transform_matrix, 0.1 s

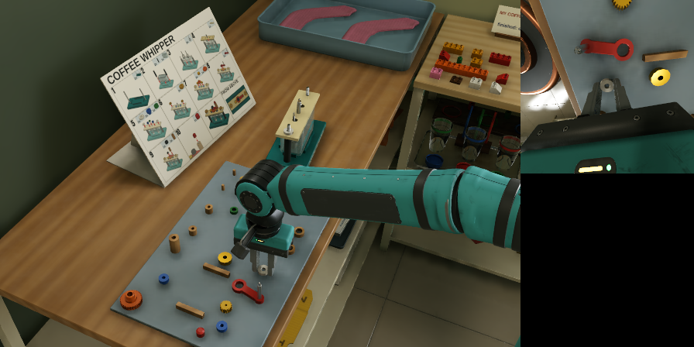R 523 -244 30, 0 0 -100, 97 -22 0, 22. Camera 458 527 980, 7 -74 -67, -100 -10 1
matrix: 0.223 0.975 -0.003 0.523 0.975 -0.223 0.003 -0.244 0.003 -0.004 -1.000 0.030; gripper: 0.022

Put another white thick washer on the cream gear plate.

matrix: 0.223 0.975 -0.003 0.519 0.975 -0.223 0.003 -0.268 0.003 -0.003 -1.000 0.078; gripper: 0.000
